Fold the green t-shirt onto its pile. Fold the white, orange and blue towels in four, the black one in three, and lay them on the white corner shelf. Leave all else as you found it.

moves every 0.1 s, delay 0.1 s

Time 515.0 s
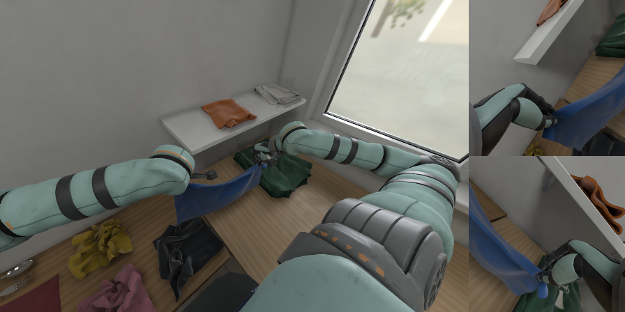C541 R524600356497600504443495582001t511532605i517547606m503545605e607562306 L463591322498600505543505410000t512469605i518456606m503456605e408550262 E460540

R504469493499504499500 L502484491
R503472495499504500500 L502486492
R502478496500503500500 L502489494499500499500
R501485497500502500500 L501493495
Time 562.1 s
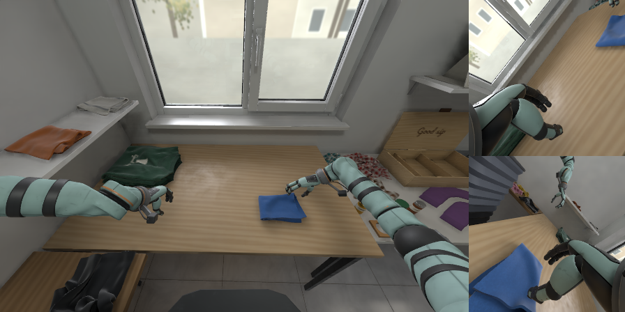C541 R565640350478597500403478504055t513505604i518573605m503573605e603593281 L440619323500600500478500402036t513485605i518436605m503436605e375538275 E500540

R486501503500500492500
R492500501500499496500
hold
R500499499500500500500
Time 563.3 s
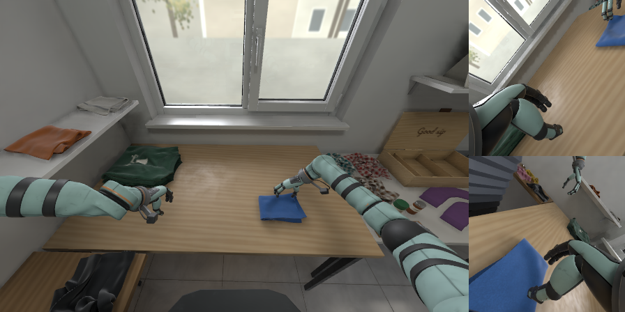C541 R555647351494600499400494503055t513505604i518573605m503573605e598594284 L440619323500600500478500402036t513485605i518436605m503436605e375538275 E500540

R486518496501500497500
R488518497501500497500
R492515498
R495511498500500499500
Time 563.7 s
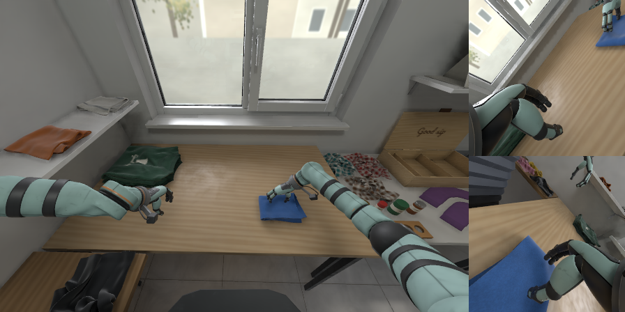C541 R549655351499600500400499503055t513505604i518573605m503573605e593598285 L440619323500600500478500402036t513485605i518436605m503436605e375538275 E500540

R498506498
R499503499
R500503499
R500504499
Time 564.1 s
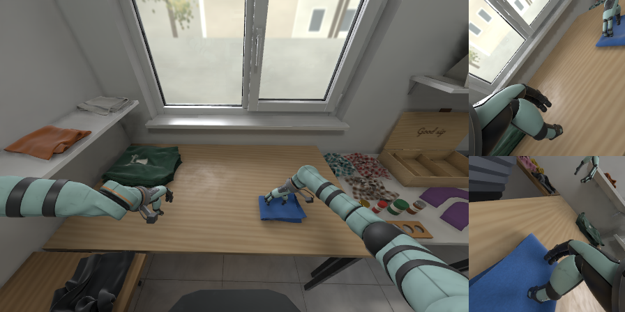C541 R547660350500600499400500503055t513505604i518573605m503573605e591599285 L440619323500600500478500402036t513485605i518436605m503436605e375538275 E500540

R501505499
R501505499
R500504499
R500503499
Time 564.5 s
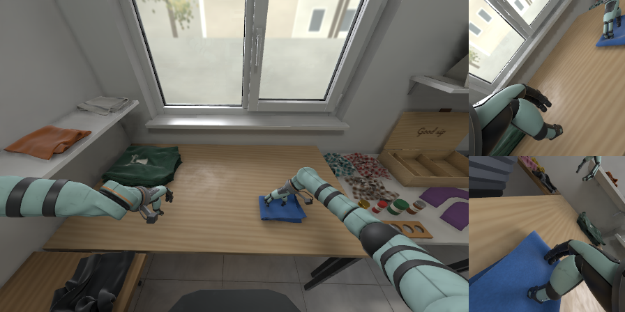C541 R547662350500600499400500503055t513505604i518573605m503573605e589600285 L440619323500600500478500402036t513485605i518436605m503436605e375538275 E500540

R501501498500503500500
R503500497500505500500t500501501
R505500496500508500500
R506500494500510500500
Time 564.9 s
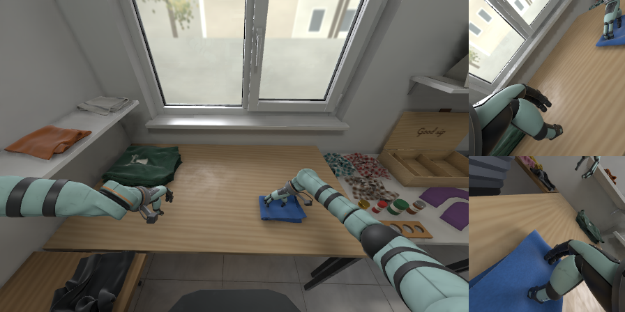C541 R548663350500600499400500507055t512506604i518573605m503573605e590601284 L440619323500600500478500402036t513485605i518436605m503436605e375538275 E500540

R507500493500512500500
R507500492500514500500
R508500491500514500500t502499500
R508500491500514500500t502498500
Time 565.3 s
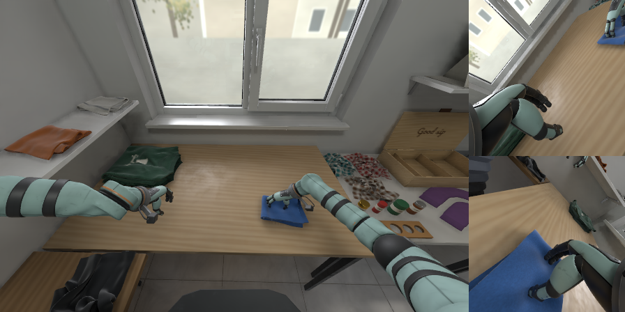C541 R550663348500600500403500525054t512507605i518573605m503574605e596602278 L440619323500600500478500402036t513485605i518436605m503436605e375538275 E500540

R509500491500514500500
R509501491500514500500
R508501490500515500500
R508500490500515500500t501498499i501500500
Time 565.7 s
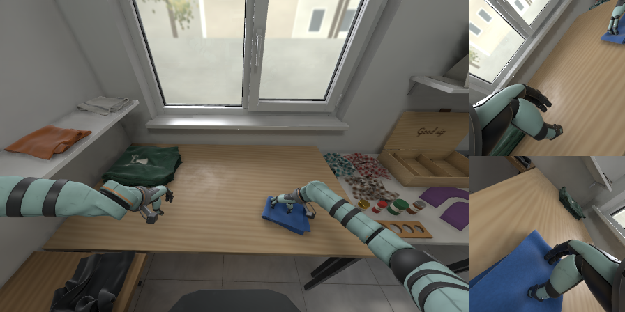C541 R553663345500600500411500545054t513506605i518573605m503574605e602604271 L440619323500600500478500402036t513485605i518436605m503436605e375538275 E500540

R509500490500514500500
R509500491500513500500
R505500494500508500500t501498500i500499500
R502500496500503500500m500499500
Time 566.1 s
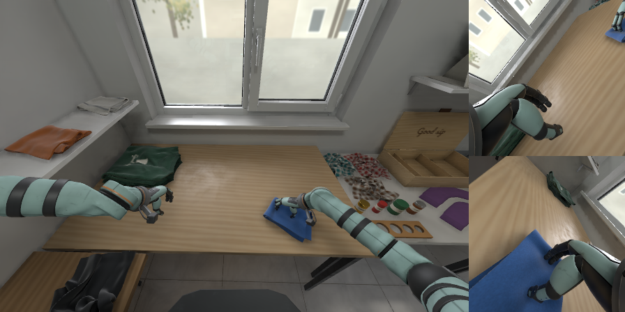C541 R556663341500600500422500563055t513506604i518574605m503574605e606604264 L440619323500600500478500402036t513485605i518436605m503436605e375538275 E500540

R501500498
hold
R501500498499501500500
R504500495499506500500m500499501
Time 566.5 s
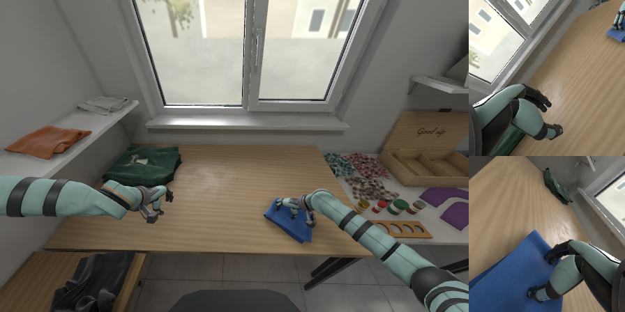C541 R557663340500600500424500565055t513505604i518573605m504573605e606604263 L440619323500600500478500402036t513485605i518436605m503436605e375538275 E500540

R508500491500511500500
R510500489500514500500
R509500488500515500500
R509501488500514500500t500499501i499499501m500499500
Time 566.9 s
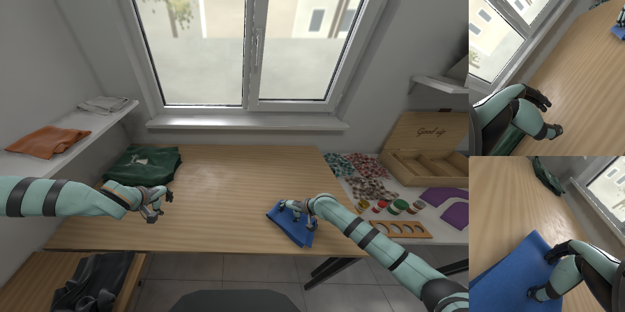C541 R560663337499600500436500577055t513505604i518573605m504573606e608605258 L440619323500600500478500402036t513485605i518436605m503436605e375538275 E500540

R509500488500514499500
R509500488500515499500
R508501488500515500500t500500499i500501500m500499499
R508501486499514500500t500508499i500497499m500497499
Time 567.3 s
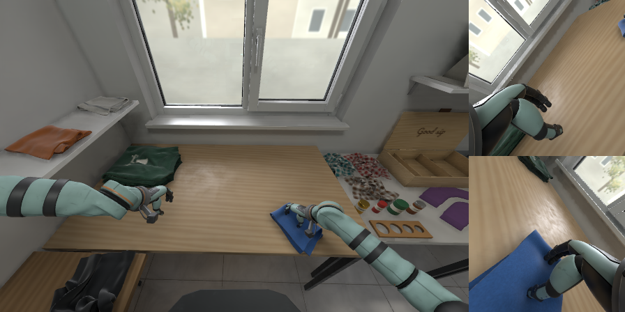C541 R563663333500600500455500589055t513505605i517573606m504573606e609608249 L440619323500600500478500402036t513485605i518436605m503436605e375538275 E500540

R509501485499514500500t501514499i500492499m500495499
R509500485500514500500t501515498i500489499m500492499
R508500484500514499500t500509499m500492500
R507500484500515499500t500503500m500493500
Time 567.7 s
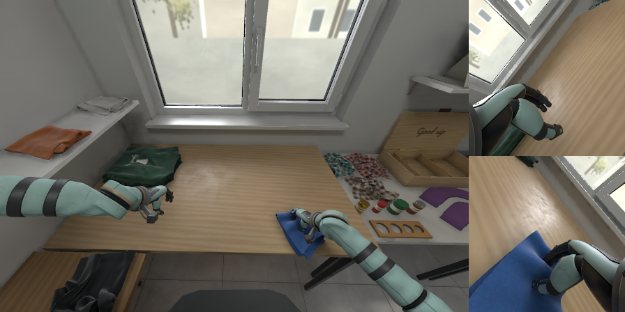C541 R567663327499600500474500597034t513520603i517566605m504567604e607611240 L440619323500600500478500402036t513485605i518436605m503436605e375538275 E500540

R507500484500515500500m500495500
R507500483500513500500t500499501m500496500
R506500482500510499500m500496500
R505500483500508499500t500499500
